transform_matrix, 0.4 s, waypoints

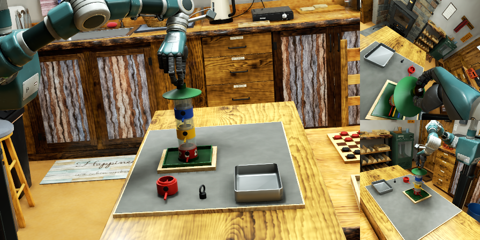R 581 -18 269, 0 1 -100, -17 -99 -1, 27, tips 14 27 124, 24 69 125, 6 68 125, -10 40 66, -22 39 60. Base. Camera 790 -1610 644, -13 95 -30, 99 11 -10
matrix: 0.985 -0.172 -0.003 0.581 -0.172 -0.985 0.007 -0.018 -0.004 -0.006 -1.000 0.269; gripper: 0.027; thumb: 0.014 0.027 0.124; index: 0.024 0.069 0.125; middle: 0.006 0.068 0.125; ring: -0.010 0.040 0.066; little: -0.022 0.039 0.060
base: 0.000 0.000 0.000

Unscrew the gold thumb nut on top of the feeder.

matrix: 0.893 0.450 -0.009 0.580 0.450 -0.893 0.005 -0.017 -0.006 -0.008 -1.000 0.270; gripper: 0.009; thumb: 0.017 0.044 0.119; index: 0.023 0.060 0.122; middle: 0.006 0.060 0.122; ring: -0.010 0.040 0.063; little: -0.020 0.039 0.056
